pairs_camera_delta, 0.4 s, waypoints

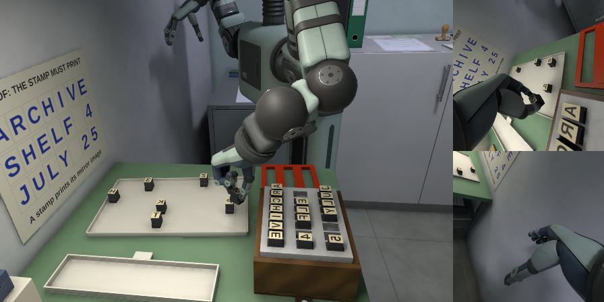R -127 -342 1029, 5 88 47, -93 21 -30, 81, tips 13 -10 103, 18 89 104, 3 90 105, -11 90 102. L 17 73 596, 4 88 47, 74 28 -60, 6, tips 13 -27 104, 14 -53 105, 5 -37 58, -9 -34 52. Base. Camera 425, -5 -88 -47

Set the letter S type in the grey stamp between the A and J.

R: position x=+0 y=+0 z=+0 | L: position x=+17 y=-39 z=-23 rotation rx=-0.7 ry=-4.9 rz=-2.7 grip=-6 thumb thumb_x=+2 thumb_y=-10 thumb_z=-3 index index_x=+1 index_y=+9 index_z=-3 middle middle_x=+0 middle_y=+0 middle_z=-4 ring ring_x=+0 ring_y=+0 ring_z=-3 | base forward=+0 left=+0 turn_left=+0.0
